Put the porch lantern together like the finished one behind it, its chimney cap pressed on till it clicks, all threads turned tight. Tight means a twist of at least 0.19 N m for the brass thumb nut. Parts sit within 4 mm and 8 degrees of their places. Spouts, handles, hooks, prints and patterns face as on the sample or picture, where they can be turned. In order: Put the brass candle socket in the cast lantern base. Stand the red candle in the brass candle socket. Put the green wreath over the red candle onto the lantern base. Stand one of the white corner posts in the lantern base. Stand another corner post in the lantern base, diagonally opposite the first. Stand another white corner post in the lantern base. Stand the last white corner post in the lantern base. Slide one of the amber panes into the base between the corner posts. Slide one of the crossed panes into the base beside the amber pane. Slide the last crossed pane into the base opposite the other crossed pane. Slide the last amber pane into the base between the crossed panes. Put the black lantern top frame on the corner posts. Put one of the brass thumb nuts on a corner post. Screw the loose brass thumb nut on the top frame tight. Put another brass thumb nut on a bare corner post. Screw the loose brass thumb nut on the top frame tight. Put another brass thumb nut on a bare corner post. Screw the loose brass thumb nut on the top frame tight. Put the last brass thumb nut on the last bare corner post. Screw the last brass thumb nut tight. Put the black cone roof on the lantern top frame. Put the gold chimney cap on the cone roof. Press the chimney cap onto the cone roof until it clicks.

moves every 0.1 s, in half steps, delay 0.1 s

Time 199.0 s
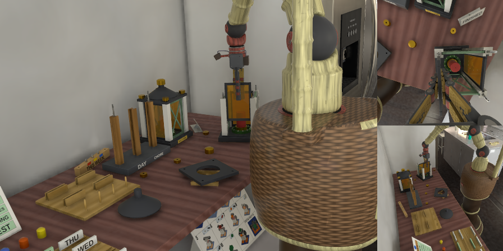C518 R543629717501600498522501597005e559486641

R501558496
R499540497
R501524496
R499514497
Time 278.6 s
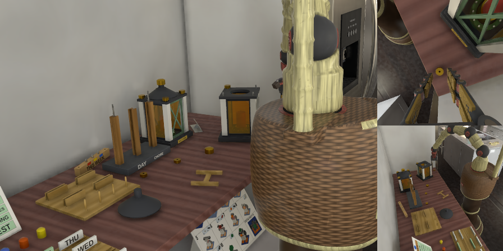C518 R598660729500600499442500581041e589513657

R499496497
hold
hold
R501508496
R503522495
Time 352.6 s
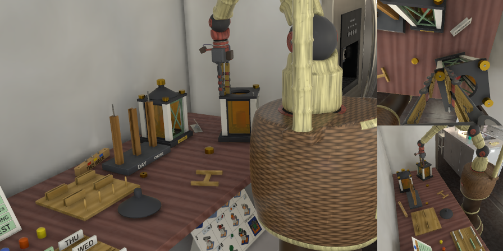C518 R527620720501600500551500586025e551485640

R498496496500564500500
R497496498500524500500
hold
hold
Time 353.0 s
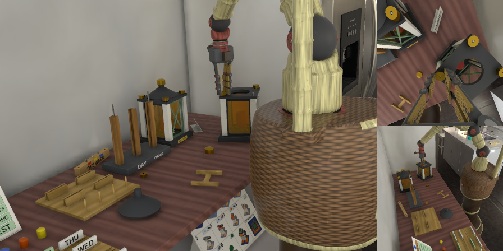C518 R527620720501600500586500550025e551485640

R498496496502498501510
R498496496502498501509
hold
hold
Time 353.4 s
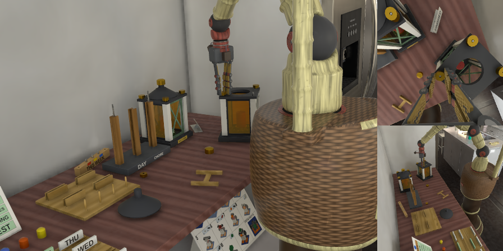C518 R527620720500600500587500550025e551485640

hold
hold
R501496498500492500500
R501496498500454500500
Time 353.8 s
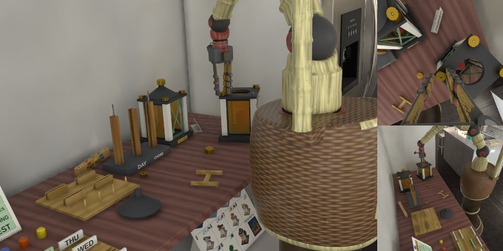C518 R527620720500600500586500551034e551485640

R501496498500412500500
R501496496500392500500
R501496496500388500500
R501496496500388500500
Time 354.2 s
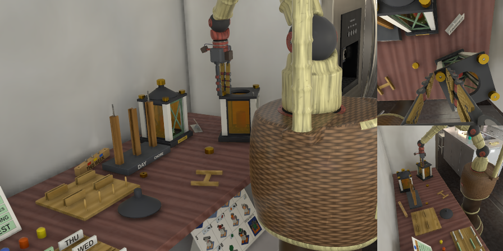C518 R527620720500600500548500588034e551485640

R501496498500390500500
R501496498500390500500
R501496496500388500500
R501496496500388500500
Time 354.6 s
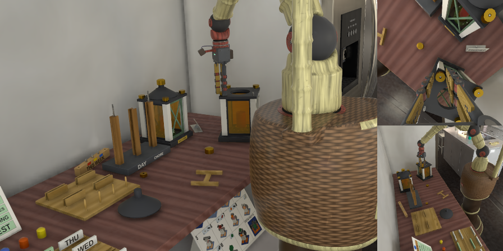C518 R527620720500600500467500594034e552485640

R501496496500390500500
R501496496500390500500
R502496497500388500500
R501496498500388500500
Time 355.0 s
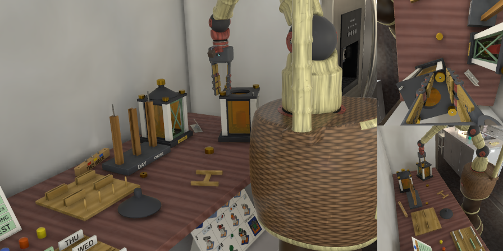C518 R527620720500600499408500539034e552485640

R499496497500390500500
R499496497500390500500
R501496496502388501500
R501496496502388501500
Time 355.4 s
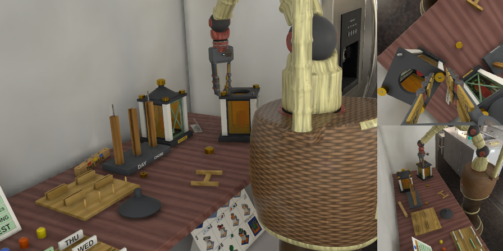C518 R527620720500600499409500458034e551486640

R502494497501388498500
R501494498501390498500
R499496497500390500500
R501498496500388500500
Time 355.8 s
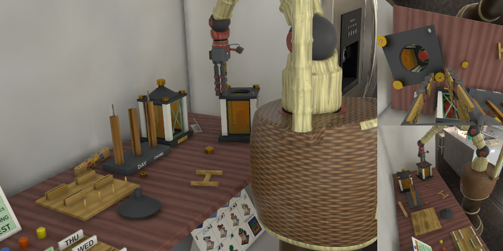C518 R527620720500600500470500405034e552485640

R501496496500388500500
R501496496500390500500
R499496497500390500500
R499496497500388500500
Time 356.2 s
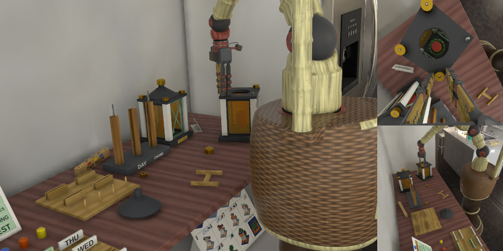C518 R527620720500600499551499414034e552485640

R499496497502388501500
R502496497502390501500
R502496497500398500500
R501494496500434500500
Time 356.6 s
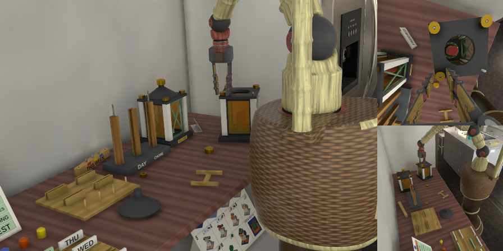C518 R527620720500600500598500480034e552485640

hold
hold
hold
R501498498500500500479
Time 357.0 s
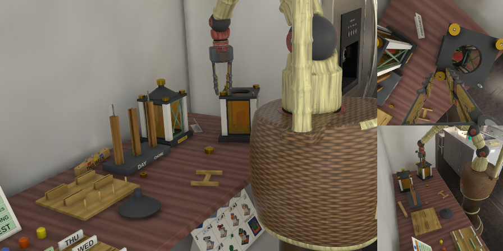C518 R527620720500600499600500509034e552485640

hold
hold
R501494496
hold
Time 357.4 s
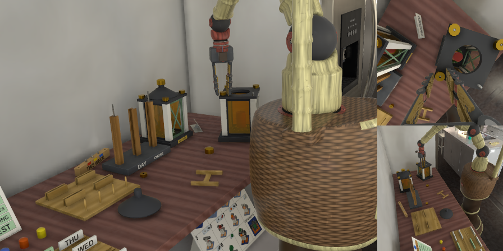C518 R527620720500600499600500509034e552485640

hold
hold
hold
hold
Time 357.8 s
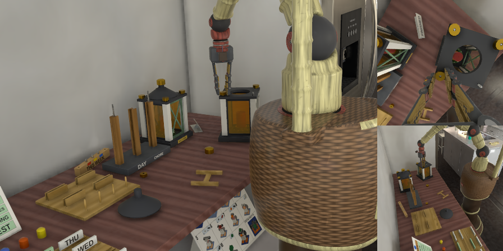C518 R527620720500600499600500509026e552485640

hold
R501496496500526500500
R501496496500570500500
R501496496500600500500
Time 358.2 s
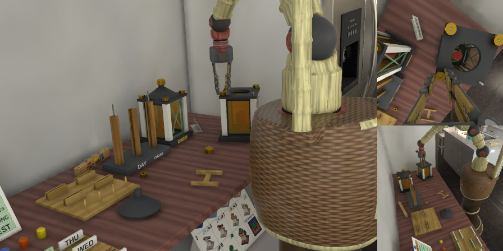C518 R527620720500600500600500494025e552485640

R501496496500610500500
R503496495500610500500
R503496495500610500500
R502496494500612500500
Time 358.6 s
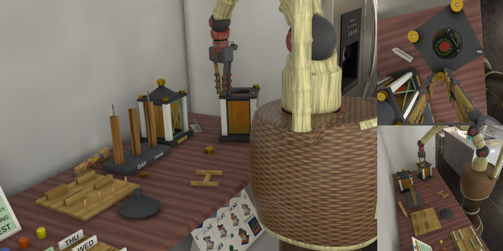C518 R527620720500600500565500424025e552485640

R502498494500612500500
R503498492500612500500
R503498492498612499500
R503498492497612501500
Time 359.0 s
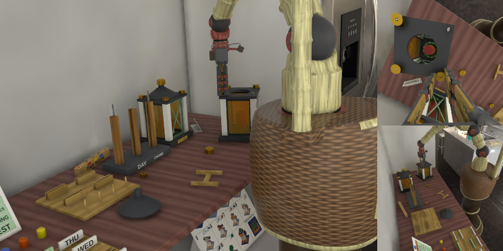C518 R527620721500600501487501401025e552485640

R501498491499612502500
R501498491499610502500
R500498493497610501500
R500498493497612501500
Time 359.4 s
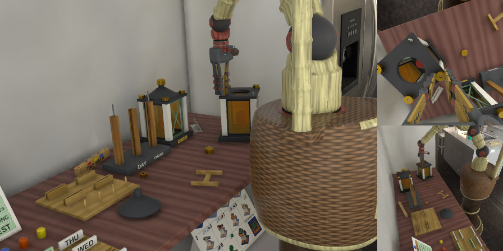C518 R527620721500600501418500443025e552485640

R500498493500612500500
R500498493500612500500
R500498493499612502500
R500498493499612502500
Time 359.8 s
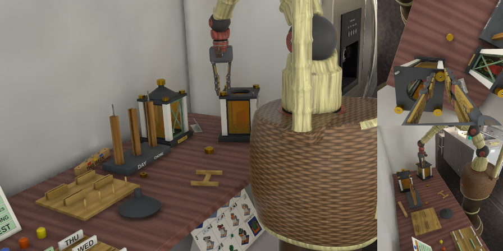C518 R527620721501600500403500523025e552485640

R499498494499610502500
R499498494499610502500
R499498494499612502500
R499498494500612500500
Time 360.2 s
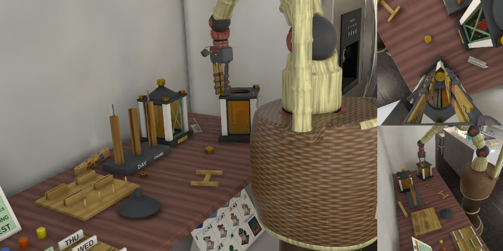C518 R527620720500600500451500587025e552485640

R499498494500612500500
R499498494500612500500
R501498496502610501500
R501498496502610501500
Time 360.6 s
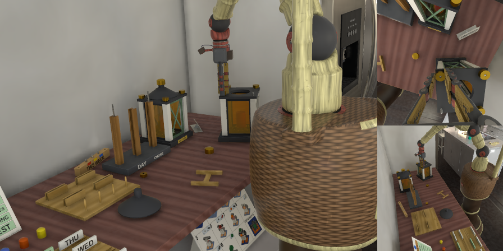C518 R527620720501600500532500595025e551485640

R501498496500612500500
R501498496500586500500
R501498496500542500500
hold
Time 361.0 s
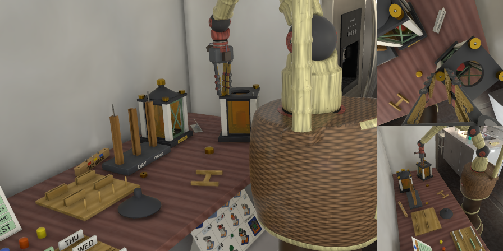C518 R527620720500600500585500553025e552485640

hold
R501498496500500500510
R501498496500500500509
hold
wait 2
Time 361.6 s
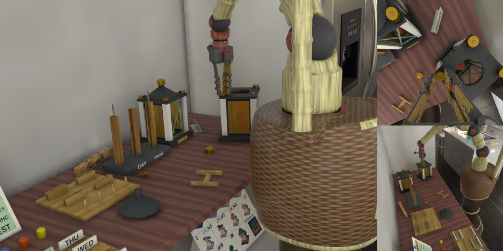C518 R527620720500600500586500551025e552485640

hold
R501494498500492500500
R499494497500452500500
R499496497500412500500
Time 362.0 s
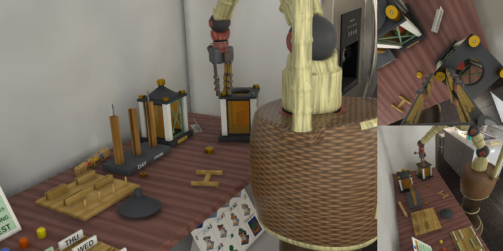C518 R527620720500600500585500553034e552485640

R499496497500394500500
R502496497500390500500
R502494497500388500500
R501494496500388500500
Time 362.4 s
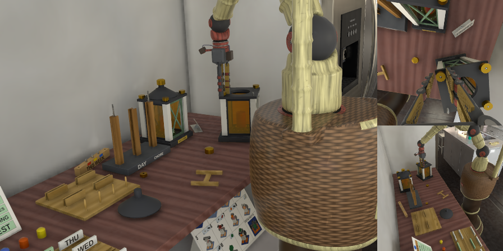C518 R527620720500600499528500596034e551486640

R499496497502390501500
R499496497500390500500
R499496497500390500500
R499496497500390500500
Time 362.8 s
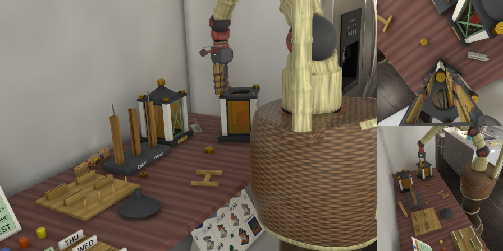C518 R527620720500600500448500585034e552485640

R502496497500388500500
R502496497500388500500
R501496496500390500500
R501496496500390500500
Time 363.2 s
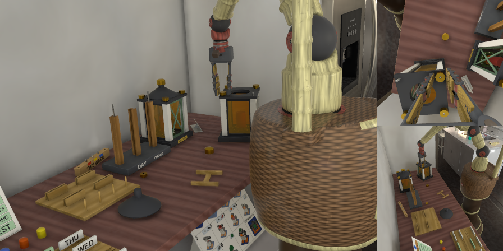C518 R527620720500600500402500519034e552485640

R499496497500390500500
R499496497500390500500
R499496497500388500500
R499496497502388501500
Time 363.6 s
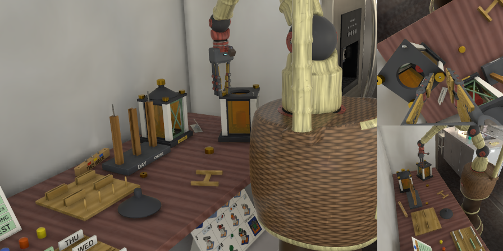C518 R527620720500600499420500440034e552486640

R501496496502390501500
R502496497501390498500
R502496497501390498500
R499496497500390500500
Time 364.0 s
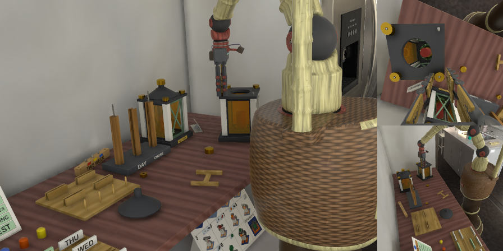C518 R527620720500600500490500400034e552485640

R499496497500390500500
R499496497500388500500
R501496496500388500500
R501496496500390500500
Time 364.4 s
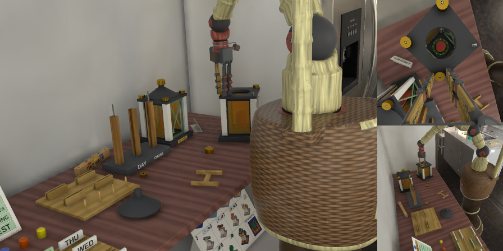C518 R527620720500600499567499426034e551486640

R501496496502390501500
R499496497502396501500
R501494498500436500500
R501496498500478500500
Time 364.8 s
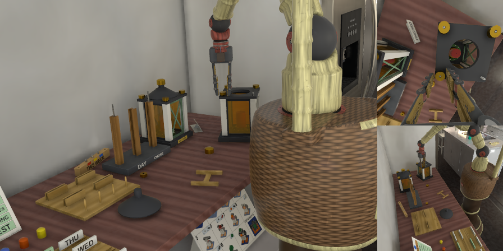C518 R527620720500600500600500497034e552485640

hold
R501496496500500500500
R501494496500500500479
hold
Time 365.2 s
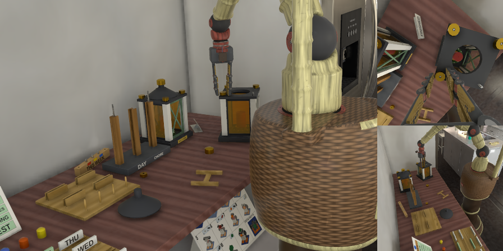C518 R527620720500600500600500507034e552485640

hold
hold
hold
hold
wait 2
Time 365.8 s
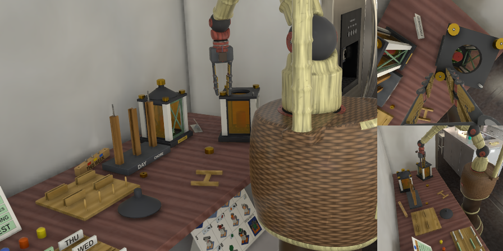C518 R527620720500600499600500507034e552485640

hold
hold
hold
hold
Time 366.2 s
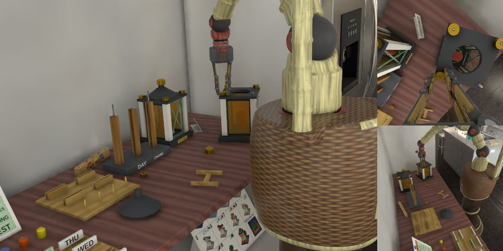C518 R527620720500600499600500507025e552485640

R499496497500508500500
R499496497500546500500
R499496497500588500500
R499496497500606500500
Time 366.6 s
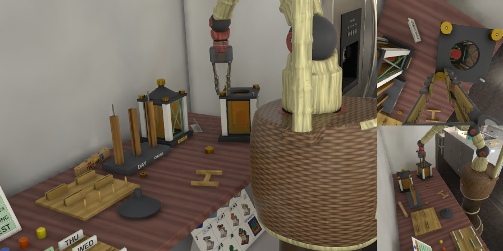C518 R527620720500600499599500484025e552485640

R501496496500610500500
R501496496500612500500
R501496496500612500500
R501496496500610500500
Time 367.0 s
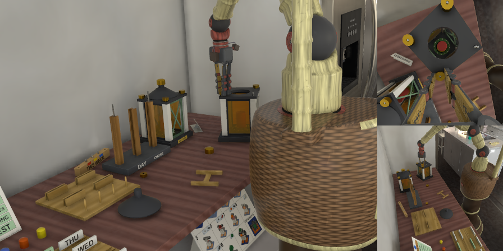C518 R527620720500600500555500416025e552485640

R502496494500610500500
R502496494500612500500
R502496494500612500500
R502496494500610500500
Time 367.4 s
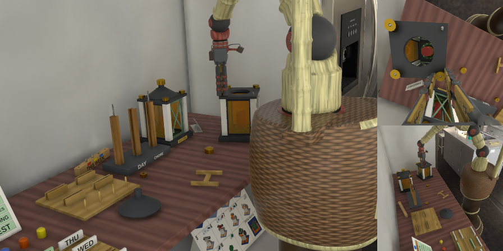C518 R527620721500600500475500403025e552485640

R502496494500610500500
R503498492500612500500
R501498491500612500500
R501498491500610500500
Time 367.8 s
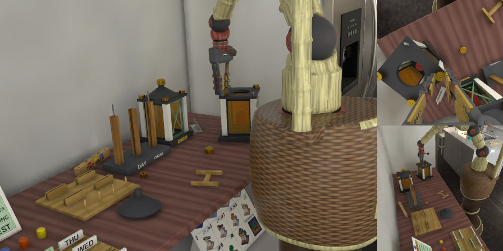C518 R527620721500600500411500454025e552485640

R501498491499610502500
R500498493499612502500
R500498493499612502500
R498498492499610502500
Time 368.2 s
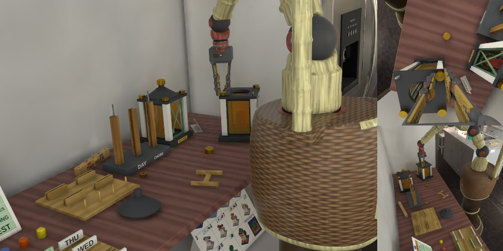C518 R527620721501600500406501534025e552485640

R498498492499610502500
R498498492499612502500
R497498493499612502500
R497498493502610501500
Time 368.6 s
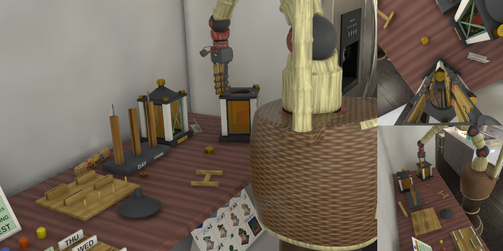C518 R527620721501600500462501593025e551485640

R497498493502610501500
R497498493501612503500
R499498494501612503500
R498498496500610500500
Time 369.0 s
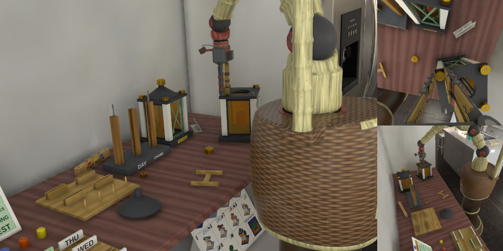C518 R527620720500600500543500590025e552485640

R498498496500602500500
R498498496500566500500
hold
hold
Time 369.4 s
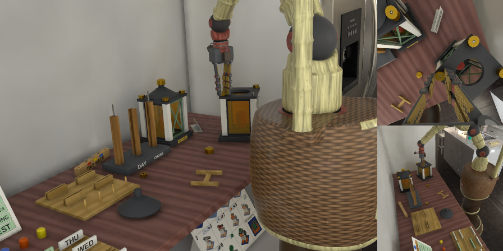C518 R527620720501600500586500550025e551486640

hold
R498498496500500500510
R498498496500500500509
hold
hold
